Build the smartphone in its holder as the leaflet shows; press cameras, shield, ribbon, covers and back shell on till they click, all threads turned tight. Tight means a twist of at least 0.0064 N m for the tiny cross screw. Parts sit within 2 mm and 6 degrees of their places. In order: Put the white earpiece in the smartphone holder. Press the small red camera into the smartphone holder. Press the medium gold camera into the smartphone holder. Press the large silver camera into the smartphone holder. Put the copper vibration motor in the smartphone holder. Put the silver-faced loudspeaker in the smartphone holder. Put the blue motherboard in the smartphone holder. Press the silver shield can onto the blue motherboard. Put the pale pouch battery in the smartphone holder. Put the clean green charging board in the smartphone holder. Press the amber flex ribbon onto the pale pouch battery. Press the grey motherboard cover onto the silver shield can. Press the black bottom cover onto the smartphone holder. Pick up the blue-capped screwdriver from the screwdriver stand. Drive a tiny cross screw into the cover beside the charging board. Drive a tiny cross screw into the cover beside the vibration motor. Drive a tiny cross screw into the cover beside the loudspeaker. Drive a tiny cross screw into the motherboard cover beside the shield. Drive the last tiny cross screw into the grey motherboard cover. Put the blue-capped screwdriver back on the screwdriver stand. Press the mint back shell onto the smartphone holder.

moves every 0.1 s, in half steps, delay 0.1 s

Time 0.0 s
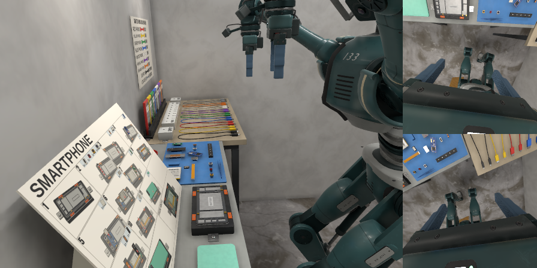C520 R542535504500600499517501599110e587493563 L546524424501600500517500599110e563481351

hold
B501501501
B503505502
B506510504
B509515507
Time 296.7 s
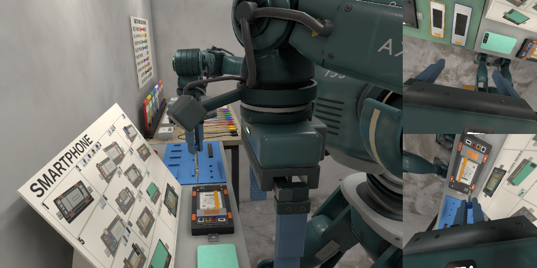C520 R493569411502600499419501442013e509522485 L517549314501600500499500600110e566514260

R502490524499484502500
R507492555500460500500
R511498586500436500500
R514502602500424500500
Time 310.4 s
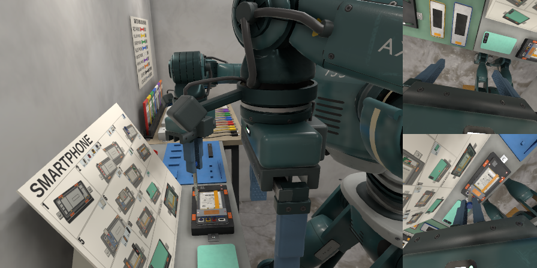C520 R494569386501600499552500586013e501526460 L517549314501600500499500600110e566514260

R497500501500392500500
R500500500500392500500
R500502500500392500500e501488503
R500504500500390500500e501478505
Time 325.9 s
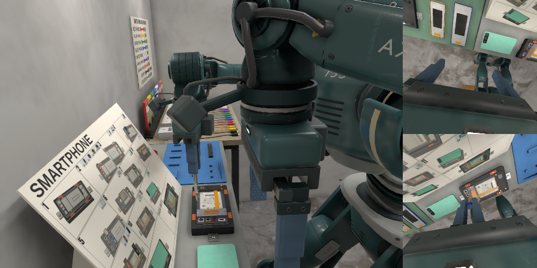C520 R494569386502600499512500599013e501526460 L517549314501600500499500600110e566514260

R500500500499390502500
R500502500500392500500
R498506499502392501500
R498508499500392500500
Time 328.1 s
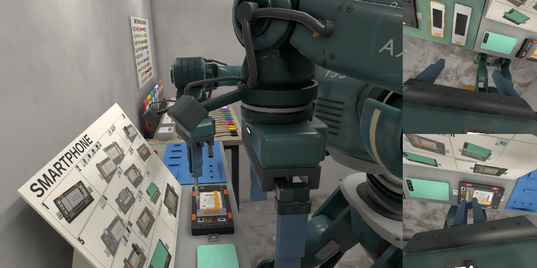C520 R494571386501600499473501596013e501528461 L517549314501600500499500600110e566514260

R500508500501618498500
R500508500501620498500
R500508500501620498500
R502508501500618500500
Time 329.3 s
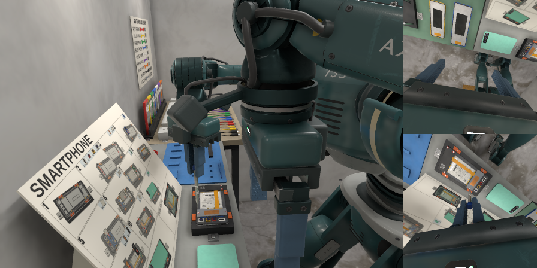C520 R494571386501600499567499426013e501527461 L517549314501600500499500600110e566514260

R502508501501620498500
R502508501501618498500
R500508500501618498500
R500508500501618498500
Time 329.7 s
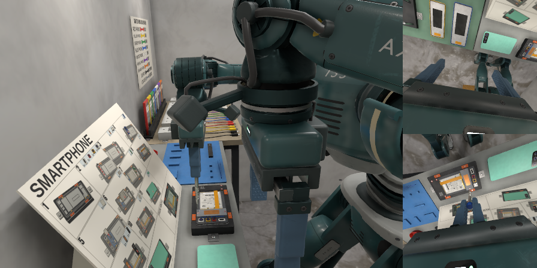C520 R494571386501600499495499400013e501526461 L517549314501600500499500600110e566514260

R500508500501618498500
R500508500501618498500
R501508503501610498500
R499504502501568498500
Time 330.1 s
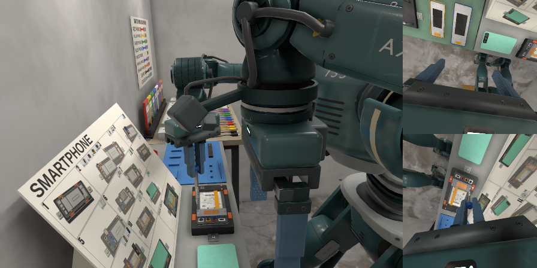C520 R494571386501600499413500451013e501526461 L517549314501600500499500600110e566514260

R500498500501524498500
R500490500
R501484498
hold
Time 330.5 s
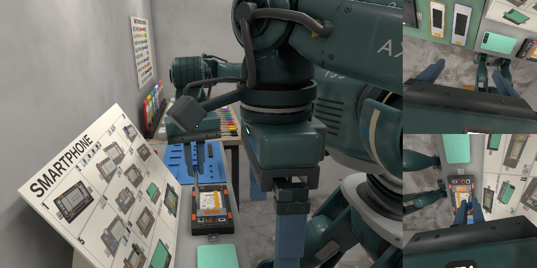C520 R494570386501600499402501479013e501525461 L517549314501600500499500600110e566514260

R500496500
hold
hold
R500500500500452500500
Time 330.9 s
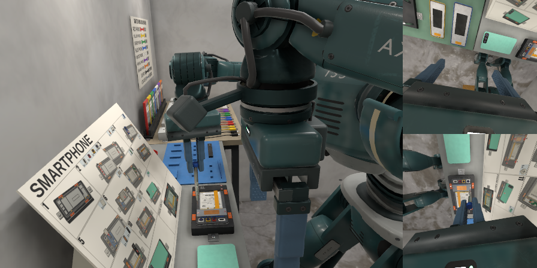C520 R494569386501600499402501479013e501524461 L517549314501600500499500600110e566514260

R498500499499402502500
R498502499499384502500
R500502500500384500500
R500500500500384500500
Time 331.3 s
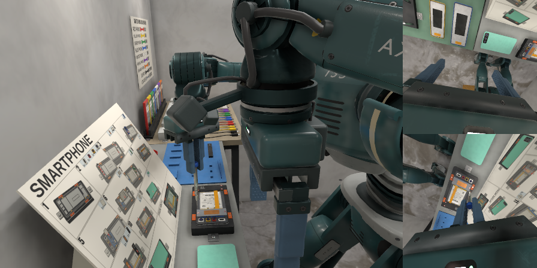C520 R494569386501600499423500436013e501525461 L517549314501600500499500600110e566514260

R500500500500384500500
R500500500499384502500
R500500500499384502500
R500500500500384500500
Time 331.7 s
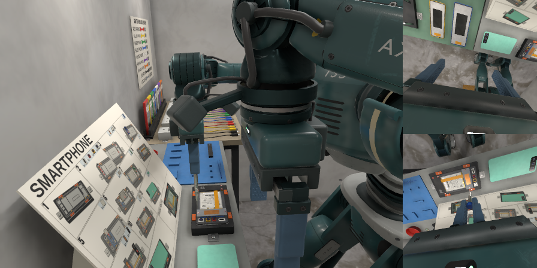C520 R494569386501600499513499401013e501526461 L517549314501600500499500600110e566514260

R500500500500384500500
R498500499500384500500
R499500502499382502500e501492503
R500500500500382500500e501482505
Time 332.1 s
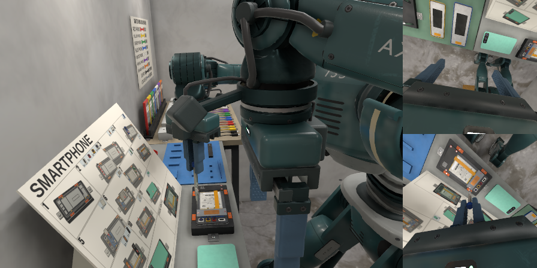C520 R494569386501600499578499438013e501527460 L517549314501600500499500600110e566514260

R500500500500382500500
R500500500500384500500
R500500500500384500500
R500500500500384500500
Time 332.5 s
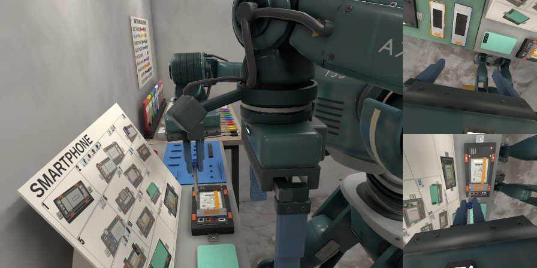C520 R494569386501600499594499533013e501525461 L517549314501600500499500600110e566514260

R498500499500384500500
R498500499500382500500
R500500500500384500500
R500500500500384500500
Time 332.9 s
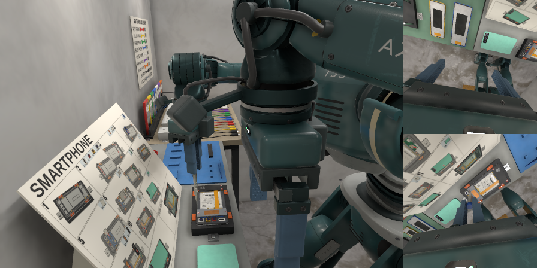C520 R493569386501600499544500590013e501526460 L517549314501600500499500600110e566514260

R499500502500384500500
R500502500500382500500
R500506500500384500500
R498508499500384500500
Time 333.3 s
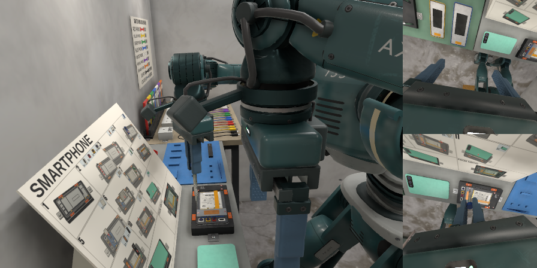C520 R493569386501600499457501590013e501527460 L517549314501600500499500600110e566514260

R500508500500392500500
R502506501500432500500
R504504500
hold
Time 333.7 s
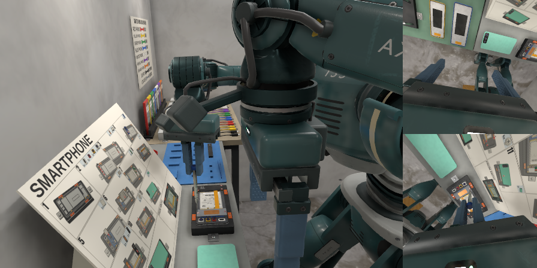C520 R494571386501600500404501528013e501528460 L517549314501600500499500600110e566514260

R503502499500500500500
R500502500
R500504500
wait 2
R497498501
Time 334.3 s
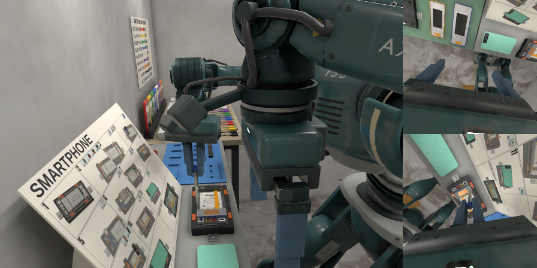C520 R494571386501600500404501526013e501528460 L517549314501600500499500600110e566514260

R495496501
hold
R503500499
R503502499
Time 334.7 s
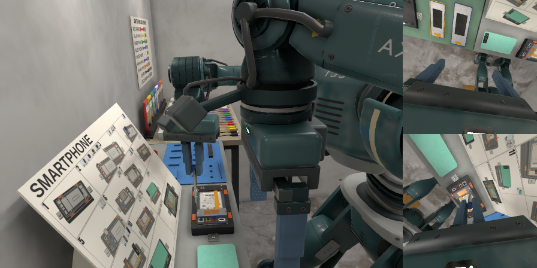C520 R493571386501600500404501527013e501528460 L517549314501600500499500600110e566514260

R503504499
hold
R500502500
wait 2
R500506500
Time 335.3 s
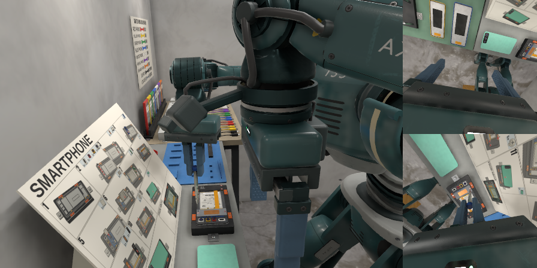C520 R494571386501600500404501527013e501528460 L517549314501600500499500600110e566514260

R502508501500508500500
R502510501500548500500
R499510502500592500500
R499510502501614498500
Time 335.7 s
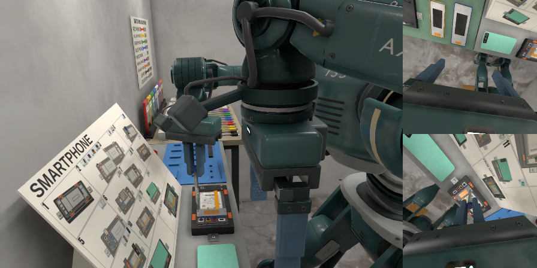C520 R494571386501600499409501541013e501528461 L517549314501600500499500600110e566514260

R499510502501618498500
R501510503501616498500
R502510501501616498500
R500508500501618498500
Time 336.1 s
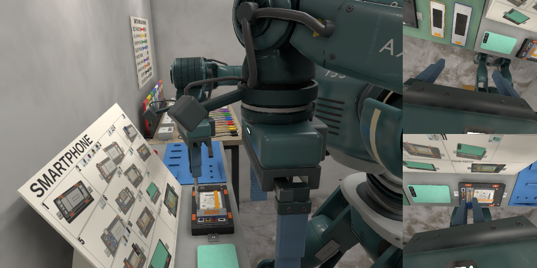C520 R494571386501600499473501596013e501528461 L517549314501600500499500600110e566514260

R500508500501618498500
R502508501500618500500
R502508501500618500500
R500508500501618498500
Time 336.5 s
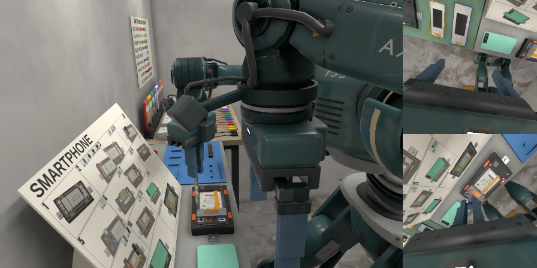C520 R494571386500600499567501574013e501528461 L517549314501600500499500600110e566514260

R500508500501618498500
R502508501501618498500
R501508503500618500500
R501508503501618498500
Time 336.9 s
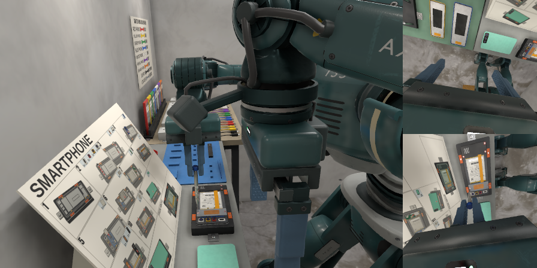C520 R494571386501600499600499494013e501527461 L517549314501600500499500600110e566514260

R500508500501618498500
R500508500501618498500
R500508500501618498500
R500508500500618500500
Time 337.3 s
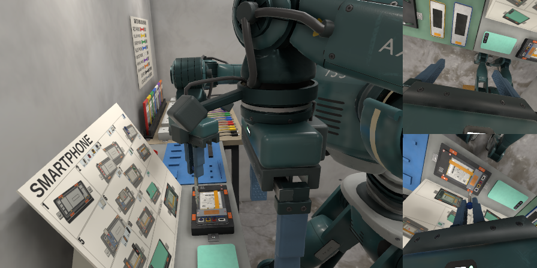C520 R494571386501600499559499419013e501527461 L517549314501600500499500600110e566514260

R502508501500618500500
R500508500501616498500
R500508500501618498500
R500508500501620498500
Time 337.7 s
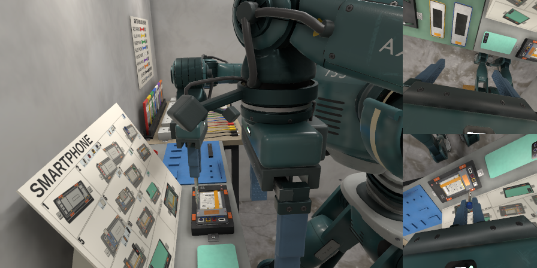C520 R494571386501600499485499401013e501526461 L517549314501600500499500600110e566514260

R502508501501616498500
R502508501501616498500
R500508500501610498500
R499504502501570498500
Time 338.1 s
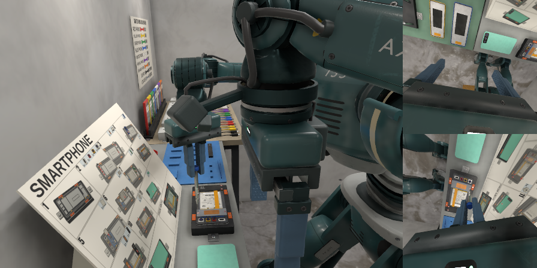C520 R494571386501600499409500459013e501525461 L517549314501600500499500600110e566514260

R500498500500524500500
R500490500
R500484500
hold
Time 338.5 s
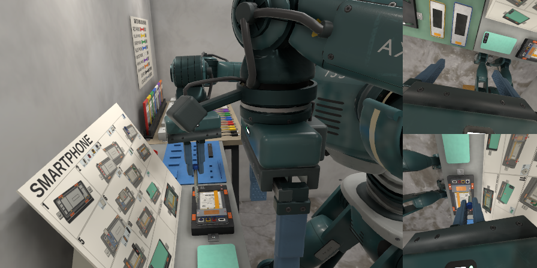C520 R494570386501600499402500479013e501524461 L517549314501600500499500600110e566514260

hold
hold
R500500500500452500500
R498498499500402500500
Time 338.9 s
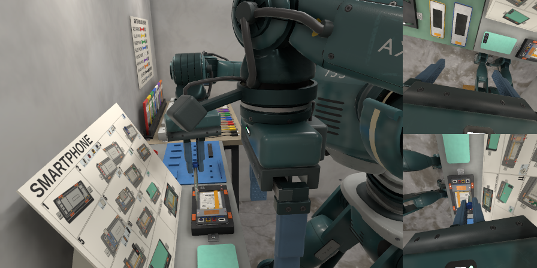C520 R494569386501600499402501479013e501524461 L517549314501600500499500600110e566514260

R498500499500386500500
R500500500500384500500
R500500500500384500500
R500500500500384500500
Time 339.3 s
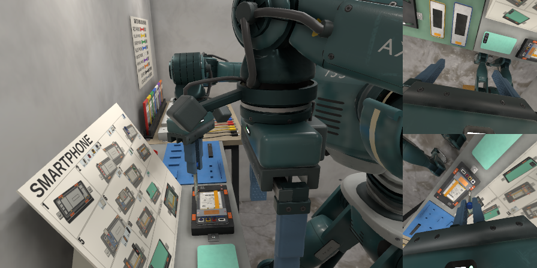C520 R494569386501600499459500409013e501525461 L517549314501600500499500600110e566514260

R500500500500386500500
R500500500500384500500
R500500500499382502500
R498500499499382502500
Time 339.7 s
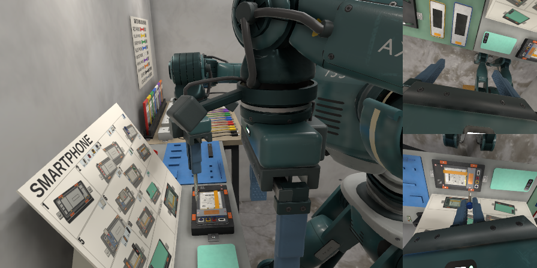C520 R494569386501600500545499410013e501526460 L517549314501600500499500600110e566514260

R497500501500384500500
R500500500500384500500
R500500500500382500500
R500500500500384500500
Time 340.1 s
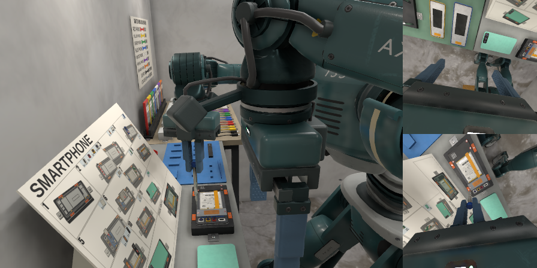C520 R494569386501600499598499479013e501526460 L517549314501600500499500600110e566514260

R500500500500384500500
R500500500500384500500
R500500500500384500500
R498500499500384500500e501488503
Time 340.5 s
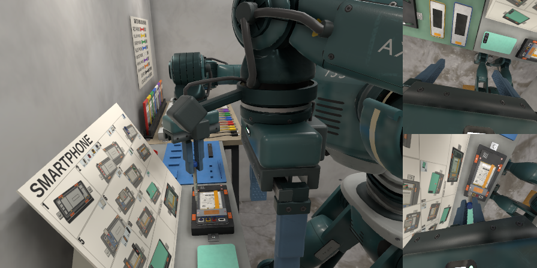C520 R493569386501600499578500563013e501527460 L517549314501600500499500600110e566514260

R498502499500384500500e501480505
R499500502500382500500
R499500502500384500500
R500500500500384500500
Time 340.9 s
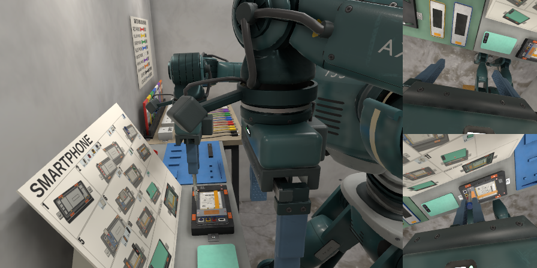C520 R493569386501600499500501600013e501525461 L517549314501600500499500600110e566514260

R500502500500384500500
R500504500500382500500
R498506499500384500500
R498506499500392500500
